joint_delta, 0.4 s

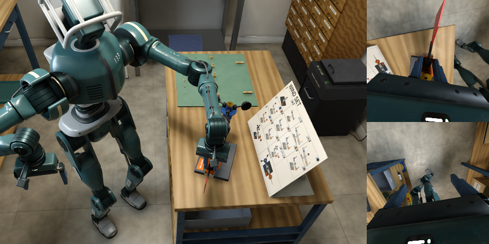R joints 135 102 -112 135 -80 112 -105, 258 -387 265, 0 -1 -100, -62 -78 1, 110. L joints 87 10 -82 56 83 -93 -22, 587 66 191, 1 -1 -100, -92 -38 -1, 25. Torso joints 460. Base. Camera 931 -548 1182, -42 53 -74, 76 65 4

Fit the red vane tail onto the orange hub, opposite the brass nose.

R500501500500500500500500 L512499507500505486499499 B500500500
